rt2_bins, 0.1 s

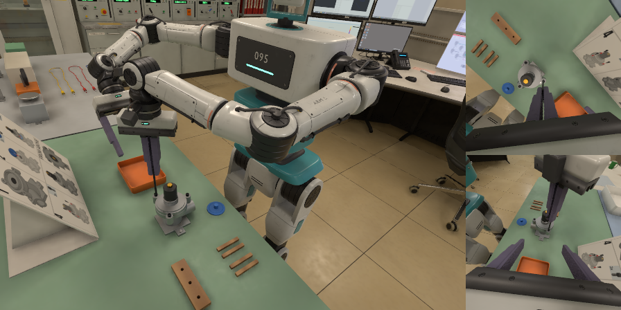R 445 -172 175, 0 71 -70, 100 0 0, 100. L 460 -54 168, 0 0 -100, 76 -65 0, 4. Base. Camera 702 468 612, -59 -57 -57, -73 67 8

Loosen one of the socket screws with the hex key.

0 128 128 128 128 128 128 56 127 129 128 127 127 83 255 128 128 128
